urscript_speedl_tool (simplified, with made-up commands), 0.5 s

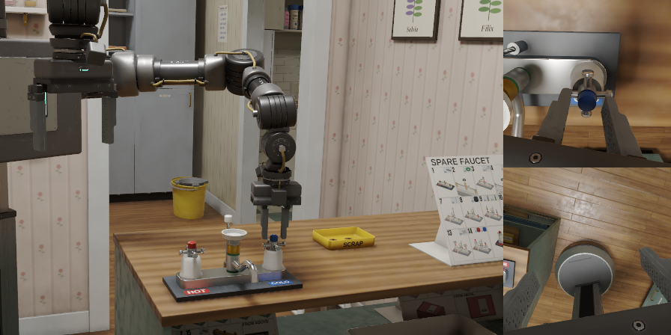R -265 153 970, 0 100 0, -65 0 -76, 110. L 70 432 1436, 0 100 0, 99 0 16, 34. Base. Camera 550, 1 19 98, 100 -4 0

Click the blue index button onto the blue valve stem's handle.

right: speedl(in_tool([0.000, 0.000, 0.000, 0.00, 0.00, 0.00]), a=5)
right: rq_move(0)
left: speedl(in_tool([0.008, -0.033, -0.098, 0.00, 0.00, 0.00]), a=5)
left: rq_move(117)
set_base([0.000, 0.000, 0.000])
